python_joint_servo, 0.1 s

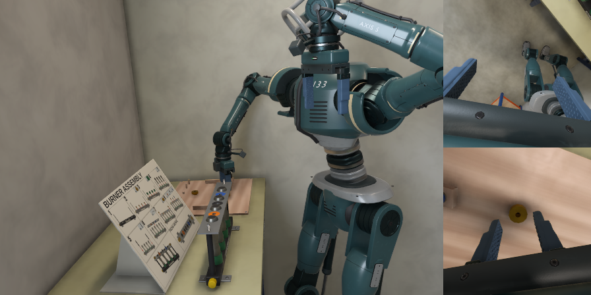R joints 59 99 -103 117 -109 49 -155, 235 -460 48, 0 0 -100, -1 100 0, 46. L joints 146 71 -103 119 127 -115 54, 290 308 475, 1 0 -100, 0 -100 0, 110. Torso joints 478. Base. Camera 842 1045 615, -36 -90 -24, -92 39 -8
right.servo_j([1.034, 1.723, -1.804, 2.049, -1.908, 0.862, -2.706])
right.gripper.move(0.046)
left.servo_j([2.556, 1.232, -1.803, 2.071, 2.216, -2.011, 0.950])
left.gripper.move(0.110)
torso.move(0.478)
base.move(0.000, 0.000, 0.000)

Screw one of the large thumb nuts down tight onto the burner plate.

right.servo_j([1.022, 1.702, -1.815, 2.032, -1.922, 0.842, -2.691])
left.servo_j([2.555, 1.231, -1.803, 2.070, 2.216, -2.010, 0.950])
